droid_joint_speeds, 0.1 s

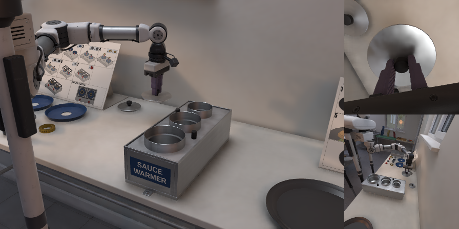R joints -35 97 89 96 84 92 29, 759 -117 996, 1 3 -100, -100 0 -1, 23. Torso joints 686. Base. Camera -304 -757 1445, 81 43 -41, 48 -88 2

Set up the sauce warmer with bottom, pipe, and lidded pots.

[0.13, 0.20, -0.13, 0.40, -0.24, 0.18, -0.55, 1.00, 0.000, 0.000, 0.000, 0.00]
